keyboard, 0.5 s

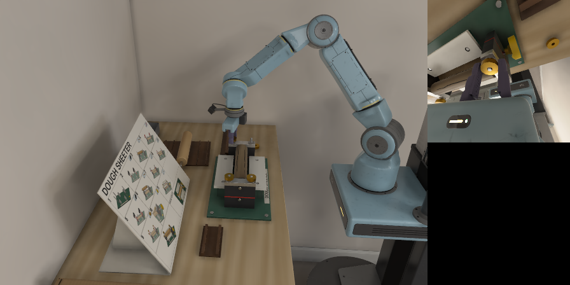R 68 658 1184, 0 100 1, 33 -1 95, 29. Base. Camera 783, 0 50 87, 100 1 0

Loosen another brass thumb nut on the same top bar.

> d7 w2 e17 z15
